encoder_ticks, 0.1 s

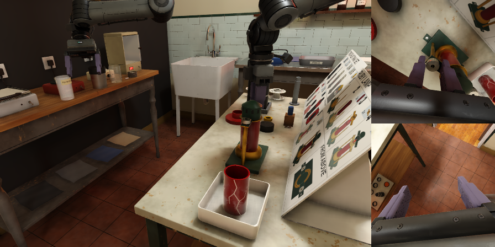R joints 29 -1 57 77 67 -101 21, 455 -474 251, 44 37 -82, 64 -77 0, 94. L joints 37 33 -75 94 -72 -44 78, 339 145 167, 0 0 -100, 86 50 0, 32. Torso joints 771. Base. Camera 1062 279 415, -80 -44 -40, -46 89 -4
2379,2032,2693,2924,2806,899,2291,94,2464,2424,1192,3117,1229,1551,2933,32,771,0,0,2048

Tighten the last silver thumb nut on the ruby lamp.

2378,2032,2691,2925,2807,898,2292,94,2422,2414,1254,3112,1204,1521,3217,32,771,0,0,2048
